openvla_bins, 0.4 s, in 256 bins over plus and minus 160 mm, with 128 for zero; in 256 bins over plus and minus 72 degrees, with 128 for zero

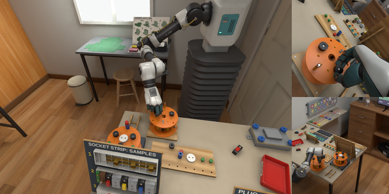R 56 74 791, 4 75 66, 28 63 -73, 19, tips 16 31 124, 24 65 125, 6 65 125, -9 41 57, -21 41 52. Base. Camera 685, -4 -76 -65

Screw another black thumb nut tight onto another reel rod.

128 128 128 131 182 175 11 128 128 128 128 128 128 128 128 128 128 128 128 128 128 128 128 128 128
